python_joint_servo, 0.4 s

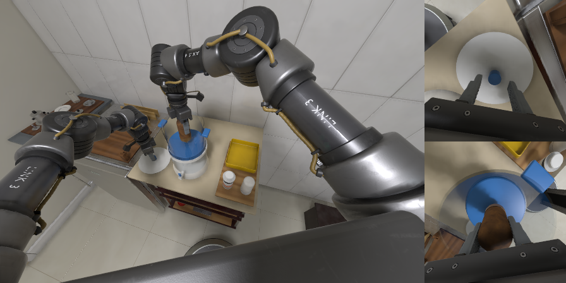R joints 110 -15 -126 60 -62 37 -126, 592 33 292, 0 0 -100, -92 -40 0, 50. L joints 82 11 -124 46 -57 17 61, 646 244 58, 0 0 -100, 95 31 0, 53. Torso joints 915. Base. Head -10 50. Camera 129 -13 732, 63 -11 -77, -17 -99 0
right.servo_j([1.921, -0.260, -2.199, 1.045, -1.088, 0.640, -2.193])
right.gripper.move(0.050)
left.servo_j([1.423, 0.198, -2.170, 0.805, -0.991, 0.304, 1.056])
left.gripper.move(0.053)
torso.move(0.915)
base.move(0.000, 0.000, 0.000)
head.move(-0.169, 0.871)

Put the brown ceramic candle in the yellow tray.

right.servo_j([2.112, -0.257, -2.202, 1.028, -1.165, 0.835, -2.262])
right.gripper.move(0.041)
left.servo_j([1.627, 0.279, -2.136, 1.032, -1.112, 0.322, 0.930])
